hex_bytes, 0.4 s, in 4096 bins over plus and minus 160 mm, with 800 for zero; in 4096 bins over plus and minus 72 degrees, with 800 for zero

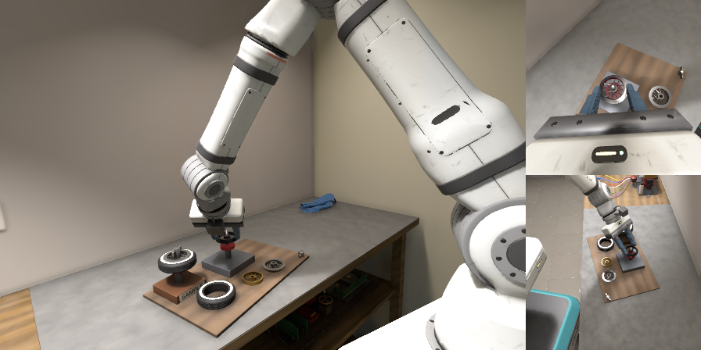R -102 267 668, 4 76 64, 100 0 -7, 47. Camera 362, -1 18 98, 100 4 0

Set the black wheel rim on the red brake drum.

79E8008778008008009C6
